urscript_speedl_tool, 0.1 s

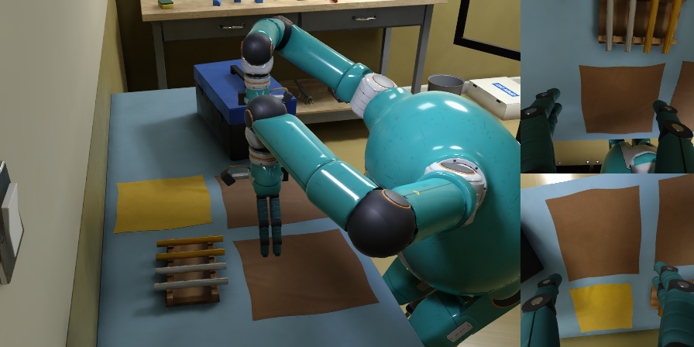R -9 609 1188, 0 100 0, 12 0 -99, 126, tips 0 -75 146, 12 74 147, -12 74 147. L 8 622 856, 0 100 0, -12 0 99, 126, tips 0 75 145, 12 -74 147, -12 -74 147. Base. Camera 788, 0 51 86, 100 0 0

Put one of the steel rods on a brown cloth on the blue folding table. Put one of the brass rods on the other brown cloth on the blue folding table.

speedl(in_tool([0.000, -0.001, 0.000, 0.00, 0.00, 0.00]), a=5) # right
rq_move(0) # right
set_thumb([0.000, 0.010, 0.000]) # right
set_index([0.000, -0.010, 0.000]) # right
set_middle([0.000, -0.010, 0.000]) # right
speedl(in_tool([0.000, 0.000, 0.000, 0.00, 0.00, 0.00]), a=5) # left
rq_move(0) # left
set_thumb([0.000, -0.010, 0.000]) # left
set_index([0.000, 0.010, 0.000]) # left
set_middle([0.000, 0.010, 0.000]) # left
set_base([0.000, 0.000, 0.00])
